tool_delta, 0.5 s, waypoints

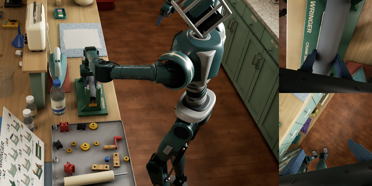R 237 1093 1953, -23 96 12, 50 1 87, 110. L -152 1330 1593, 1 100 -2, -98 0 -18, 45. Base. Camera 2286, 6 65 76, 100 -9 0

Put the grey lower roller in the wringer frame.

R500500500 L501499507500497500488 B500500500
